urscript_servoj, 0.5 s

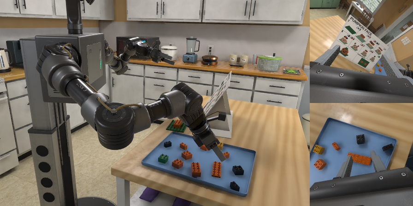R joints 62 43 -56 92 -67 -36 -73, 669 -301 91, 58 12 -80, 19 -98 0, 49. L joints 6 62 32 143 -67 -21 -48, 485 394 319, 92 -27 -28, -15 -90 40, 110. Torso joints 769. Camera 477 -1080 537, -6 95 -32, 100 7 2
servoj([1.0783, 0.7514, -0.9749, 1.6103, -1.1754, -0.6268, -1.2818]) # right
rq_move(142) # right
servoj([0.1120, 1.0834, 0.5553, 2.4939, -1.1769, -0.3738, -0.8399]) # left
rq_move(0) # left
set_torso([0.769])

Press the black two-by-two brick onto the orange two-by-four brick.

servoj([1.1282, 0.5824, -1.0321, 1.2427, -0.9751, -0.6257, -1.4937]) # right
servoj([0.1117, 1.0842, 0.5567, 2.4964, -1.1770, -0.3732, -0.8377]) # left
